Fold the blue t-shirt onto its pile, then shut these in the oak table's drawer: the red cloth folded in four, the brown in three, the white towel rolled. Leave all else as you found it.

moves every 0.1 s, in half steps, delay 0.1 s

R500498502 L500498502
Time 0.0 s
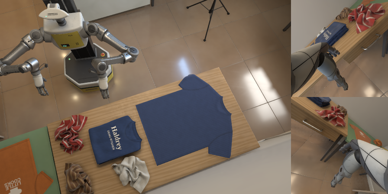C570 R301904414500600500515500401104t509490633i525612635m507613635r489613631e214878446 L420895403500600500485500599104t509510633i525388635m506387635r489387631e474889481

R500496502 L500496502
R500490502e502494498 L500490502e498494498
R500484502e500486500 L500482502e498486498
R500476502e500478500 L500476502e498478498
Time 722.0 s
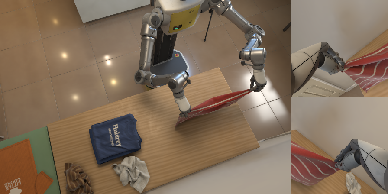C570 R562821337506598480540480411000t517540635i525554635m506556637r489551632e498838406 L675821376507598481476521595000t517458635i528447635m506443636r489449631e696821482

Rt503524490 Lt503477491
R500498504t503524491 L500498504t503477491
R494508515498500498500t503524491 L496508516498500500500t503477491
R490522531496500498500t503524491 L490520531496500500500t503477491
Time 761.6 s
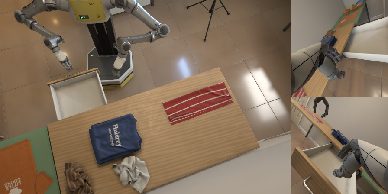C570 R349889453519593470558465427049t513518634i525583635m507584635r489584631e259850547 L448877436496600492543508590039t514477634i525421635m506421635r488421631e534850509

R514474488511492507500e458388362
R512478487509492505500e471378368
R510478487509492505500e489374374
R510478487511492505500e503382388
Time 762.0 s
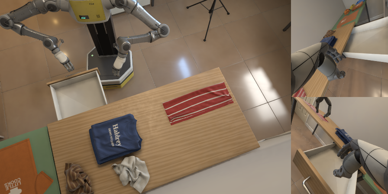C570 R351884450514597478565475428049t513518634i525583635m507584635r489584631e249827516 L448877436497600492543508590039t514477634i525421635m506421635r488421631e534850509

R510478487511494505500e512388401
R510478487509494505500e520400414
R510478487511492507500e523414426
R512478487511492507500e526422437
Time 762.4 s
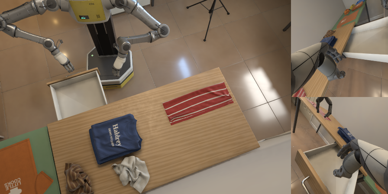C570 R353880447509598485568483429049t513518634i525583635m507584635r489584631e251803495 L448877436496600492543508590039t514477634i525421635m506421635r488421631e534850509

R514474486511492507500e533424440
R519466478515490510500e542416437
R521460474518488514500e546410437
R514472484513492510500e535440460
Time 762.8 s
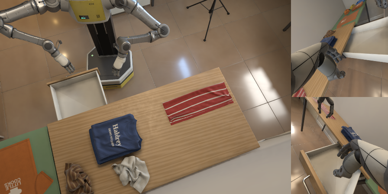C570 R356873442502600498575498433049t513518634i525583635m507584635r489584631e261782479 L448877436496600492543508590039t514477634i525421635m506421635r488421631e534850509

R507486495e516476484
Re505496495
hold
hold
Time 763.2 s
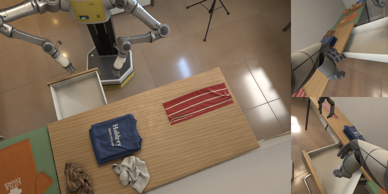C570 R357872442500600500575500434049t513518634i525583635m507584635r489584631e262778477 L448877436496600492543508590039t514477634i525421635m506421635r489421631e534850509

B500502500
B501507499
B502513499
B503519499
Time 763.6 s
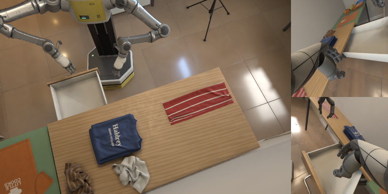C570 R358872442501600500575500434049t513518634i525583635m507584635r489584631e264778477 L450876436497600492543508590039t514477634i525421635m506421635r488421631e535850509

B503525498
B504531498
B505536498
B505540497
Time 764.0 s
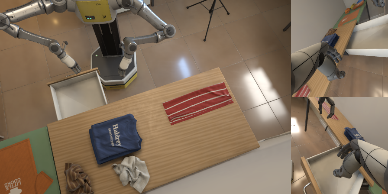C570 R370872441501600500575500434049t513518634i525583635m507584635r489584631e274779477 L461877435496600492544508589039t514477634i525421635m506421635r488421631e546850508

B506545496
B507550496
B507555496
B507559496
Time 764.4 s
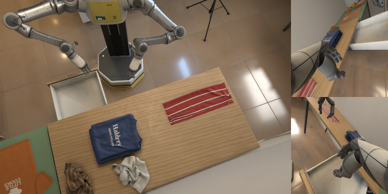C570 R389872440501600500574500433049t513518634i525583635m507584635r489584631e293778477 L481877433496600492545508589039t514477634i525421635m506421635r489421631e565850505

B508562496
B509564496
B509566495
B509569495
